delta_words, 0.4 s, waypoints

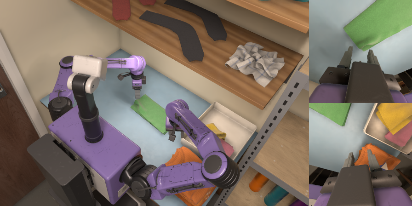R 145 1027 681, 10 99 10, 99 -9 -9, 42. L -48 1095 996, 3 100 -6, 3 -6 -100, 48. Base. Camera 1189, 3 76 65, 100 -4 0

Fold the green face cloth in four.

R right 0 L left 1 down 17 near 3 tipaway 3 cw 28 B500500500
